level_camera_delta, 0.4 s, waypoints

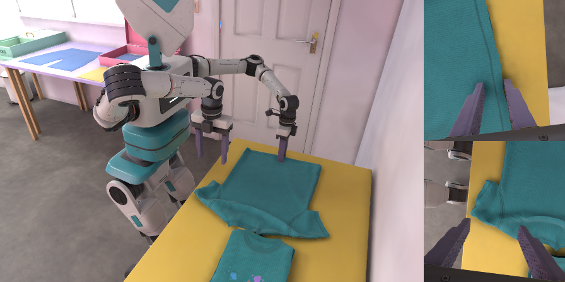R -6 623 866, 0 100 0, 90 0 -43, 80. L 303 798 1104, -2 100 -5, 44 5 90, 33. Base. Camera 811, -1 54 84, 100 1 0

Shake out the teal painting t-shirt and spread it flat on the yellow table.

R500500500 L500502501501499500494 B500500500
